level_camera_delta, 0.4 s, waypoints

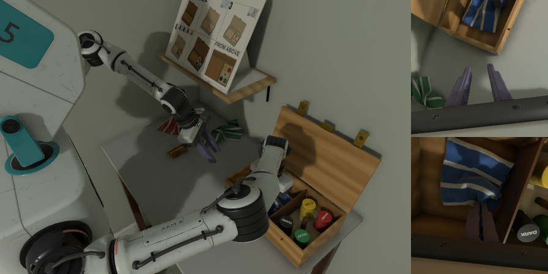R 161 773 552, -1 100 -1, 63 0 -77, 3. L -6 658 687, 42 91 4, -37 21 -91, 35. Base. Camera 818, -4 64 77, 100 5 0

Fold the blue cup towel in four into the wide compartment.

R499514502500499500497 L500500500
